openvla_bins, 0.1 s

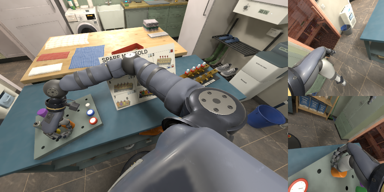R -370 172 462, 0 61 79, -45 71 -55, 9, tips 15 35 124, 24 59 126, 6 59 125, -10 40 62, -21 39 57. L -568 410 46, 0 61 79, 96 22 -16, 96, tips 15 12 123, 21 -106 124, 4 -106 125, -12 -107 122, -28 -104 102. Base. Head -45 52. Camera 525, 0 -61 -79

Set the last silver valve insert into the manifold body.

130 119 119 128 129 129 0 128 128 128 128 128 128 128 128 128 128 128 127 128 128 127 128 128 128 128 128 128 255 128 128 128 128 128 128 128 128 128 128 128 128 128 128 128 128 128 128 128 128
